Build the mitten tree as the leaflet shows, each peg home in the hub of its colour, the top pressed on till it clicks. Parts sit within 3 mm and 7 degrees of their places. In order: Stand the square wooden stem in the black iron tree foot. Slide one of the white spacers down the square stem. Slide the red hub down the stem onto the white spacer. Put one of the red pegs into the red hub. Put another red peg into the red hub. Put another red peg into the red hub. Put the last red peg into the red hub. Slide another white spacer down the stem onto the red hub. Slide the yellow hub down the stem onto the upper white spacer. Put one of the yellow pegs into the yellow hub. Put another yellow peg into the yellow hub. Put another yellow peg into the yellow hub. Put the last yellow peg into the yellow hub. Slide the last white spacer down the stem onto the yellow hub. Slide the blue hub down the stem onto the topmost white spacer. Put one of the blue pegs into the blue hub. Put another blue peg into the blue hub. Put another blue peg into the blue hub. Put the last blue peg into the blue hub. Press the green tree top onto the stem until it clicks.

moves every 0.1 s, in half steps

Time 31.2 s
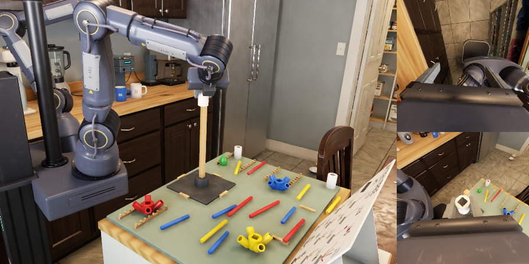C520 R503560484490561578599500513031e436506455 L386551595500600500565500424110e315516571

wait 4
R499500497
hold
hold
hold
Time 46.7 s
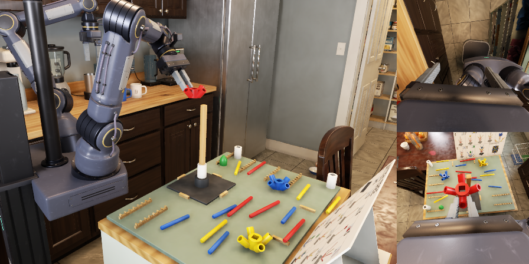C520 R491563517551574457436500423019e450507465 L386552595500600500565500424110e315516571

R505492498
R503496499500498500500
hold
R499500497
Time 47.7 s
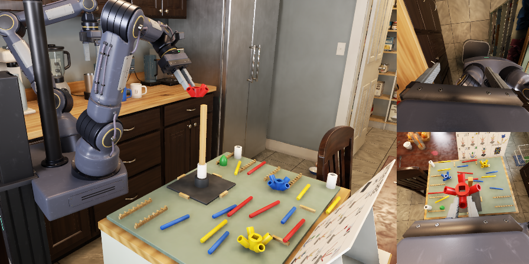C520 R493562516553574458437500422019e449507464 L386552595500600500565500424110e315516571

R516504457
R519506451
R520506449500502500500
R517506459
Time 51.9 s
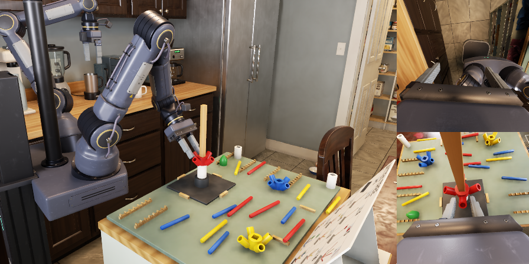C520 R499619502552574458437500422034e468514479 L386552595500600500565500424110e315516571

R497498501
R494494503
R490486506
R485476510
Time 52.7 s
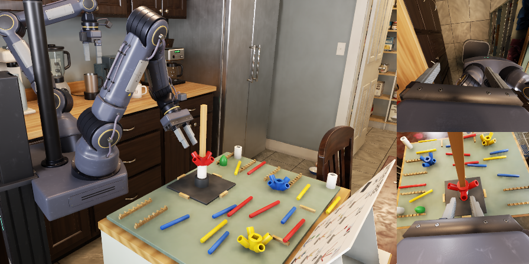C520 R495611507549576457434500425034e463512477 L386551595500600500565500424110e315516571

R535482516509520509500
R561488514511526513500
R575494508516530513500
R578500503518532514500
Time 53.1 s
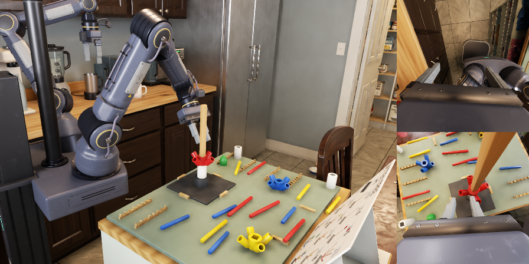C520 R508609510533584457421500439034e466513476 L386552595500600500565500424110e315516571

R579502496519532512492
R580504490519532510500
R581504484520532509500
R579506478520530509500
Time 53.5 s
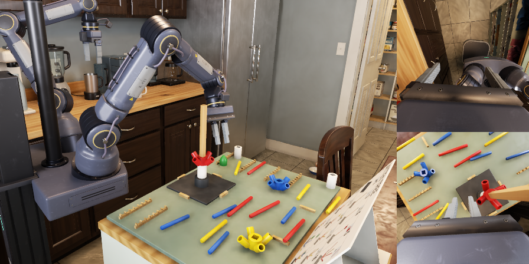C520 R523610508518591462410500457026e473517476 L386552595500600500565500424110e315516571

R578508471520530509500
R577510466521530507500
R576508459522532505500
R573510452523532503500
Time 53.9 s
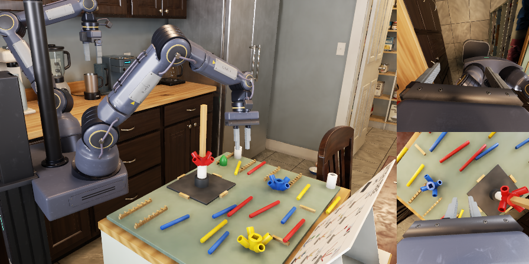C520 R540612501505596474402500479026e480523473 L386551595500600500565500424110e315516571

R566512447524530501500
R563512441524528501500e527532462
R560512434525528500500
R555514425525530500500
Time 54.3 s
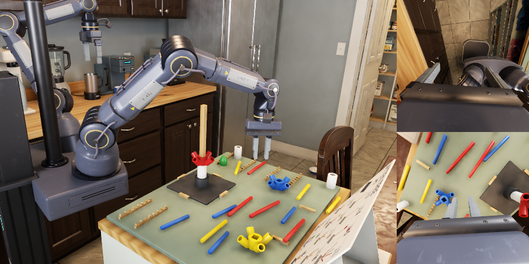C520 R554615489500600491400500500026e485530466 L386551595500600500565500424110e315516571

R548514421526530498500
R540516415527530496500
R534518410526528493500
R530518405526528493500
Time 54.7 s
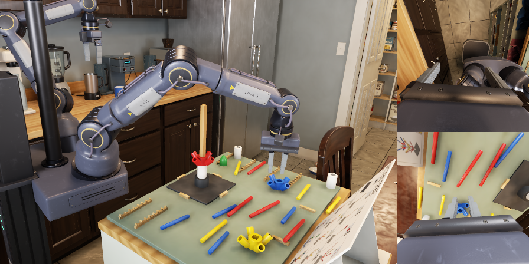C520 R564619469503599512403500524026e488536456 L386551595500600500565500424110e315516571

R521518405526528493500
R515520404525528491500
R509522398524528488500
R502524397525526486500
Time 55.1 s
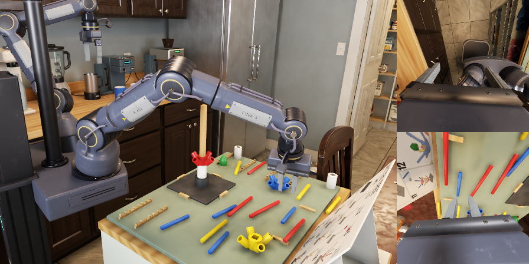C520 R567624448513595528410500543026e486541443 L386551595500600500565500424110e315516571

R496528396525526486500
R492532399525526486500
R491534418521524486500
R490534438515520488500
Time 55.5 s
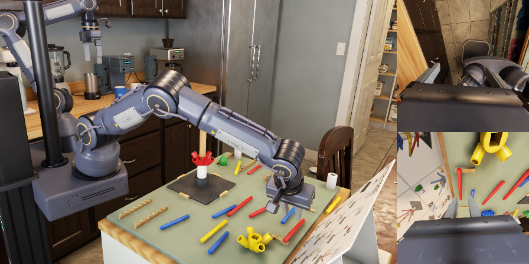C520 R566630430527588539418500557026e481547429 L386551594500600500565500424110e315516571

R493526467511512492500
R494518486506506497500
R497508496
hold
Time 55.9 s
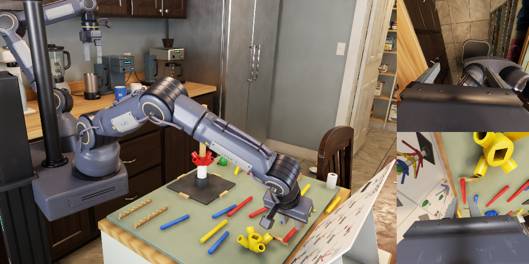C520 R565635425532585542421500562026e479551425 L386551594500600500565500424110e315516571

hold
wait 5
R496496503501500498500
hold
hold
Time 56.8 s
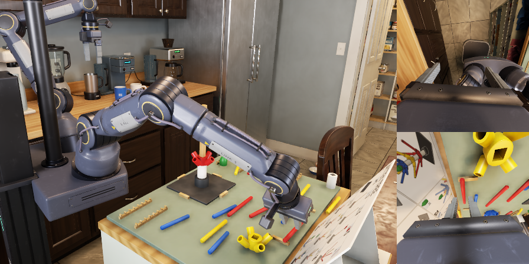C520 R565634426533585542421500562026e479550425 L386551594500600500565500424110e315516571

hold
R497502501
R496508500
R494516499497502501500
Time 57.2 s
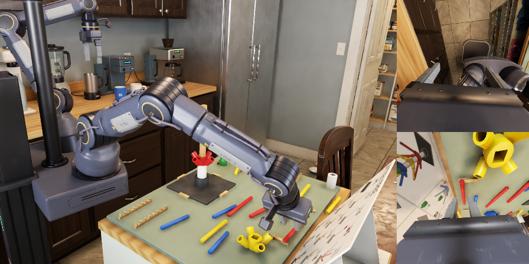C520 R564636426533585542421500562026e479551425 L386551594500600500565500424110e315516571

R494520499
R495526502
R496530500
R496528500
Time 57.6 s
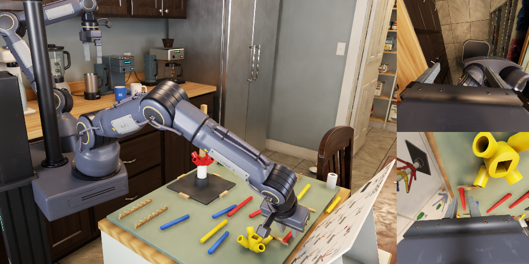C520 R564642426533585541422500562026e480553424 L386551594500600500565500424110e315516571

R496520498
R497512501
R497506501
R497502501
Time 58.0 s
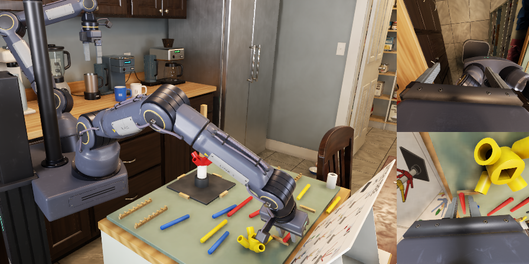C520 R564645425533585541422500562026e480555424 L386551594500600500565500424110e315516571

hold
hold
R499496502500502500474
hold
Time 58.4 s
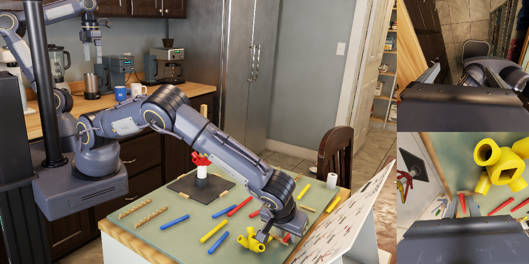C520 R564645425533585541422500563026e480555424 L386551594500600500565500424110e315516571

hold
hold
hold
hold
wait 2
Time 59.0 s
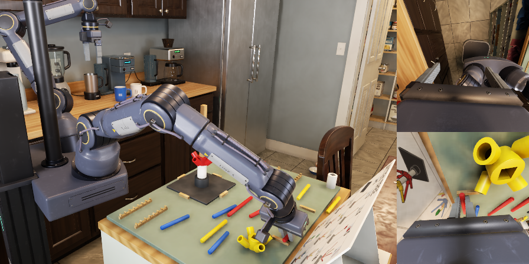C520 R564645426533585540422500563011e480555424 L386551594500600500565500424110e315516571

R497492501
R497486501
R498474499
R497462501497498501500
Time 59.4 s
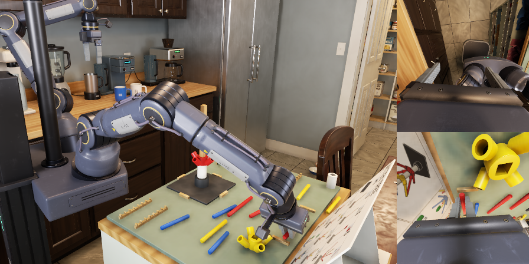C520 R564642425533585540422500563011e480553424 L386551594500600500565500424110e315516571

R493450505494486503500
R486442513490474506500
R483442520489466508500
R480444525486464509500
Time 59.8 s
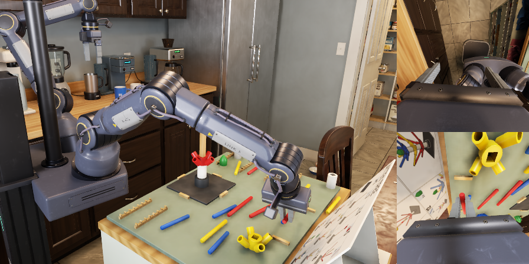C520 R561630428521589539412500547011e480548428 L386551594500600500565500424110e315516571

R474450532485464508500
R472452535483464507500
R470452536484464505500
R469454538484464505500
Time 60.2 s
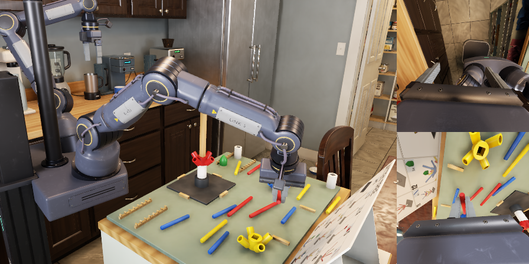C520 R556620435508594532403501523011e480540434 L386551594500600500565500424110e315516571

R471458539485464503500
R471458541485464503500
R471460539484466501500
R470460540482464500500
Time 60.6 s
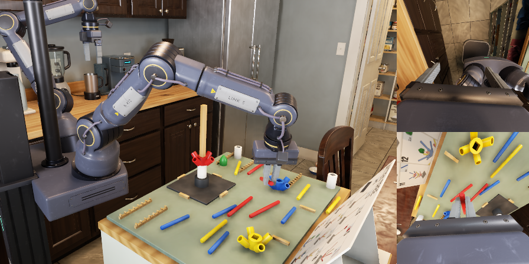C520 R550612444500598521400500497011e477532440 L386551594500600500565500424110e315516571

R470462540485464499500
R471462541485464499500
R470462540484464496500
R469464542484464496500
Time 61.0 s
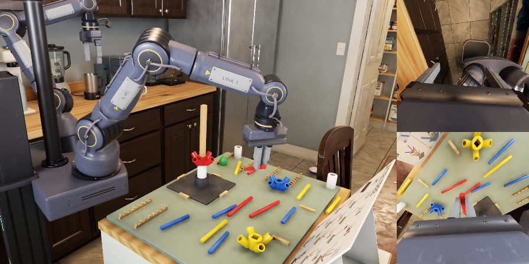C520 R544605452498600509404500471011e472524446 L386551595500600500565500424110e315516571

R470466543485464494500
R469466545485464494500
R469468545486464493500
R468472544486464493500
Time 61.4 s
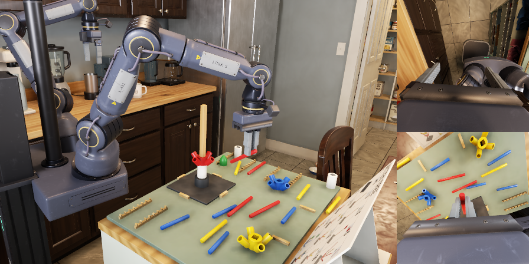C520 R538598462501600498415500447011e465518450 L386551595500600500565500424110e315516571

R468478544487464491500
R467484546488466489500
R468494540489468490500
R471502534491472491500
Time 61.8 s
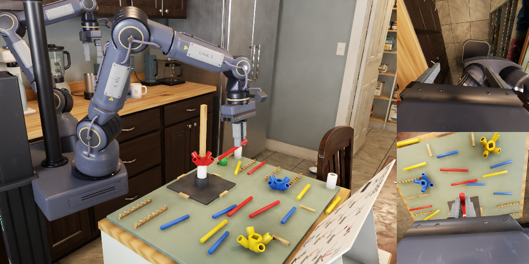C520 R533596470509599491429500429011e457512453 L386551595500600500565500424110e315516571

R479508523494480494500
R486508513497488496500
R494504503
hold
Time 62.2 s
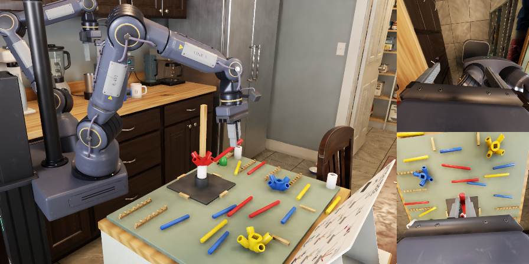C520 R530597473513599489437500423011e454511454 L386551595500600500565500424110e315516571

R498500499500500500500
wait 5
R499498497
hold
hold
hold
R498498504
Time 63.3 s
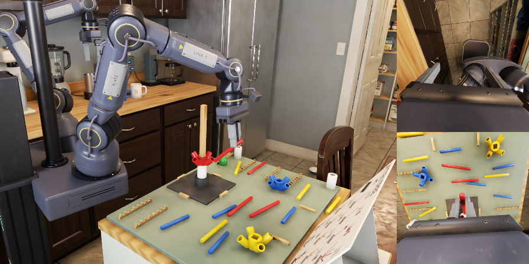C520 R530597473513599489437500423011e454511454 L386551595500600500565500424110e315516571

R498498508
R497498514
R496496516
R495498518
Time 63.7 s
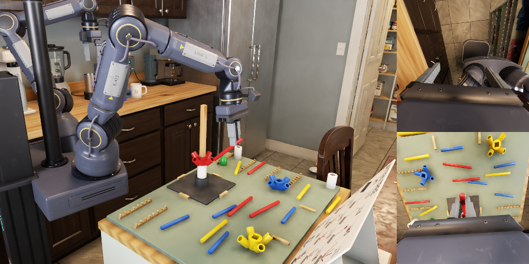C520 R530597476513598489437500423011e454511454 L386551595500600500565500424110e315516571

R494500515
R492504511
R492506507
R489510508
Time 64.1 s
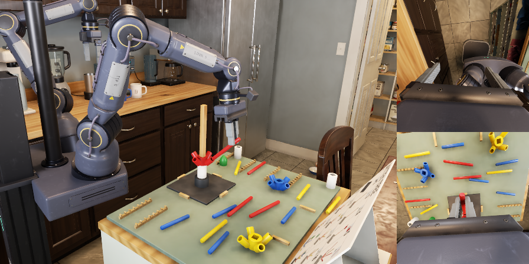C520 R529598478513598489437500422011e455511455 L386551595500600500565500424110e315516571

R486514509
R483518511
R483518511
R486514509
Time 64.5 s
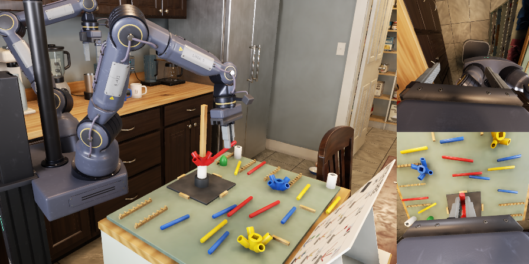C520 R526601480513599489437500423011e455511455 L386551595500600500565500424110e315516571

R493508505
hold
hold
R498498499
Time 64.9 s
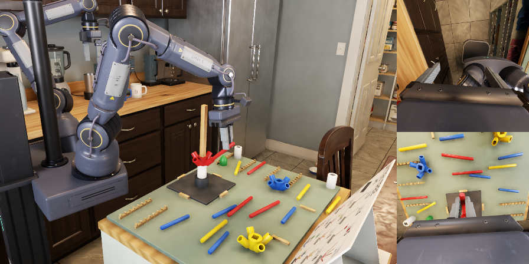C520 R525603481513599489437500422011e455511455 L386551595500600500565500424110e315516571

hold
R498498499500500500515
hold
hold
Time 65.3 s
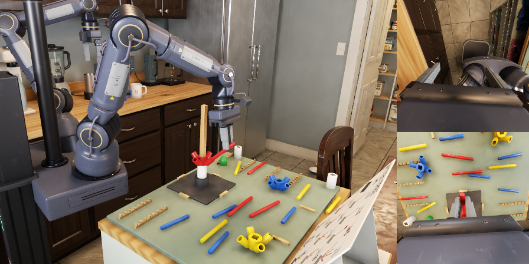C520 R525603481513599489437500422019e455511455 L386551595500600500565500424110e315516571

hold
hold
R497494501
R496486500
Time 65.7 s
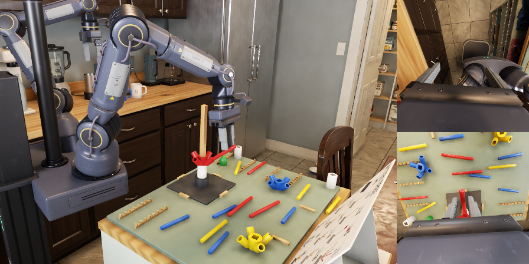C520 R525603481513599489437500422026e455511455 L386551595500600500565500424110e315516571

R495476502
R494466503500502500500
R494456503503508504500
R493452501506518506500
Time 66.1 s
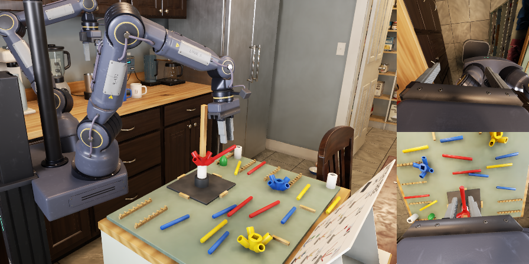C520 R524596482512599489435500424026e452510455 L386551595500600500565500424110e315516571

R499454493509528509500
R505460482511534510500
R513478471511536510500
R520494463511536508500
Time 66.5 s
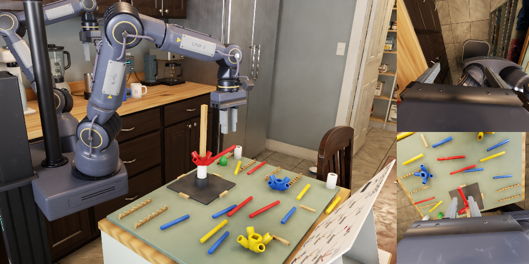C520 R525588479504600495420500441026e452510455 L386551595500600500565500424110e315516571

R522510462513536509500
R520520466514534507500e525516484
R519528469515534506500
R519530469515536506500
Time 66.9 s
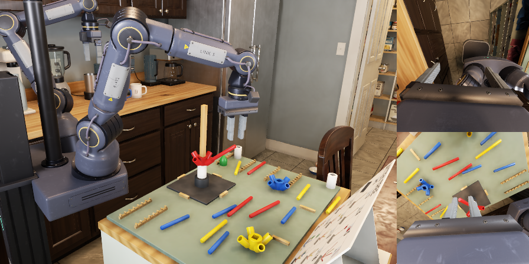C520 R529591472498600503408500460026e457513452 L386551595500600500565500424110e315516571

R517532473514536503500
R516536474514536503500
R517536477515536501500
R518536478515536501500
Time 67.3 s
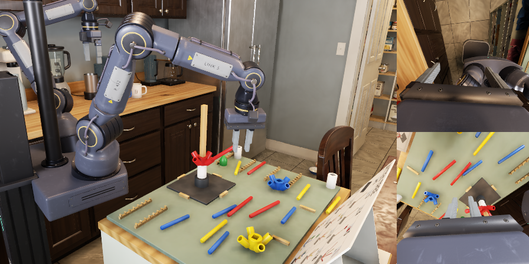C520 R534600466498599516401500489026e461516450 L386551595500600500565500424110e315516571

R516538479516536499500
R515540481516536499500
R515540481517536498500
R516540483515534497500
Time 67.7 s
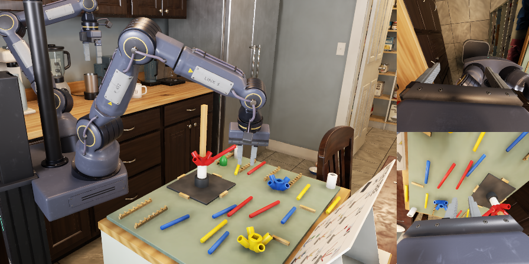C520 R537608462504596528401500515026e464519447 L386551595500600500565500424110e315516571

R514542482515536497500
R513542484514536494500
R514542482514536494500
R515542485514536494500
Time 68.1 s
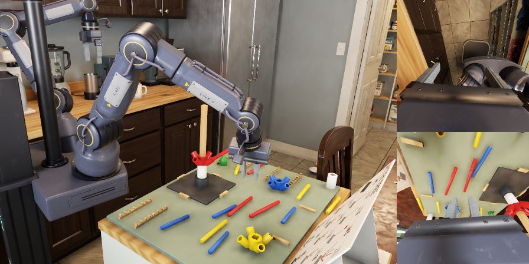C520 R540616459514593534407500537026e465522443 L386551595500600500565500424110e315516571

R515542485514536491500
R512544486512536490500
R512542486512536490500
R512542490512534490500
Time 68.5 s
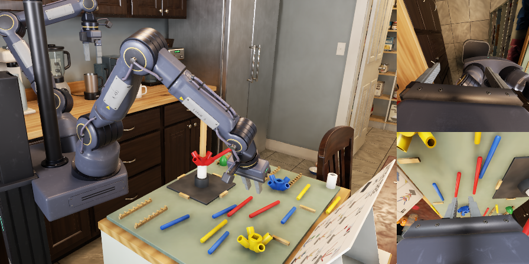C520 R544627455530587538422500563026e467525439 L386551595500600500565500424110e315516571

R509540491510532489500
R506536492509528491500
R505524496506520492500
R501514498503512495500
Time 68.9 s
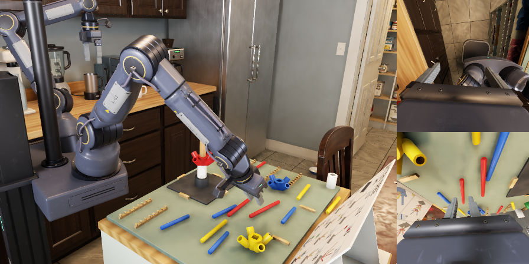C520 R546634454542583536435500576026e467528435 L386551594500600500565500424110e315516571

hold
R498500499
hold
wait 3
R499498502
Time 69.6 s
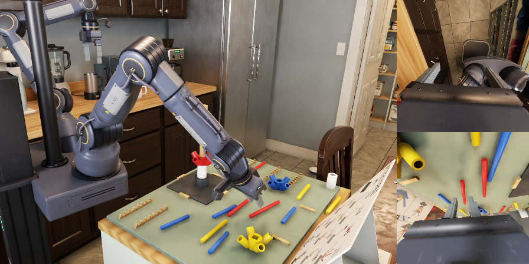C520 R546635453545582535438501578026e467529434 L386551594500600500565500424110e315516571

R498498504
hold
hold
hold
R500502500
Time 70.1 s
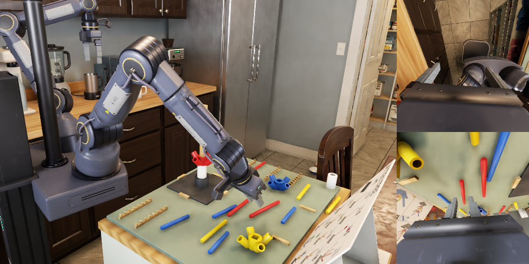C520 R546635454545582535437501578026e467529434 L386551594500600500565500424110e315516571

R499506502
R497514501501502498500
R497522501
R497528501
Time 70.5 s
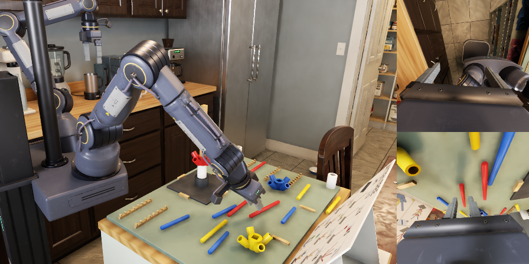C520 R546639454546582535438501579026e468531432 L386551594500600500565500424110e315516571

R499530502502500501500
R500528500
R498522499
R497514501
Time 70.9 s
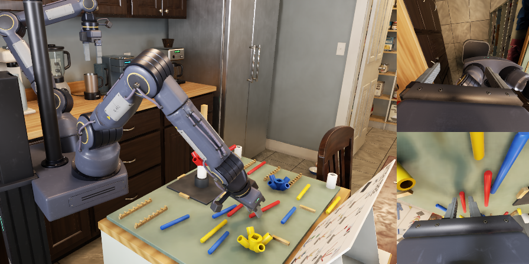C520 R546645454545582536438500579026e470535429 L386551594500600500565500424110e315516571

R497506501
hold
hold
R498498499500500500474
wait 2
